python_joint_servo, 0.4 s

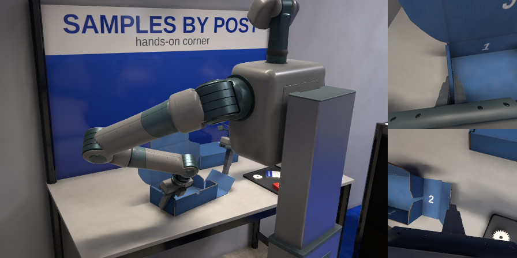R joints 76 57 -113 116 73 -50 62, 467 -260 862, 0 26 -97, 0 -97 -26, 0. L joints 64 29 -121 127 14 -89 118, 454 124 827, 53 2 -85, 2 -100 -1, 9. Torso joints 836. Base. Camera -625 965 1589, 70 -65 -30, -67 -74 3
right.servo_j([1.332, 0.997, -1.975, 2.026, 1.277, -0.867, 1.090])
right.gripper.move(0.000)
left.servo_j([1.117, 0.499, -2.119, 2.219, 0.247, -1.545, 2.060])
left.gripper.move(0.009)
torso.move(0.836)
base.move(0.000, 0.000, 0.000)

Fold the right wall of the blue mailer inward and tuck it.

right.servo_j([1.365, 1.036, -1.963, 2.054, 1.313, -0.903, 1.063])
left.servo_j([1.118, 0.499, -2.116, 2.220, 0.249, -1.537, 2.060])
left.gripper.move(0.007)
